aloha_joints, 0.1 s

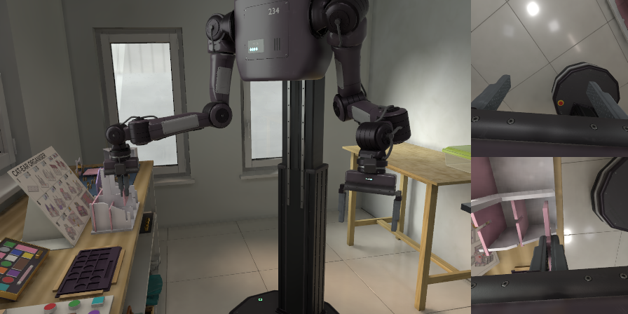R joints 4 0 24 83 29 -87 78, 417 -407 873, -1 0 -100, -76 65 1, 4. L joints -30 -8 43 116 -62 -68 31, 246 370 903, 17 3 -99, 17 -99 0, 110. Torso joints 920. Base. Camera 1045 625 1251, -75 -62 -22, -64 77 -3
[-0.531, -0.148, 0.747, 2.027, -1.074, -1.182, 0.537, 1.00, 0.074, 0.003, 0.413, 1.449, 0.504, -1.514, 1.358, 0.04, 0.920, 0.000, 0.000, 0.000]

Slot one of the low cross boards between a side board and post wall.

[-0.532, -0.148, 0.747, 2.027, -1.074, -1.181, 0.536, 1.00, 0.081, -0.010, 0.432, 1.418, 0.496, -1.475, 1.350, 0.00, 0.920, 0.000, 0.000, 0.000]
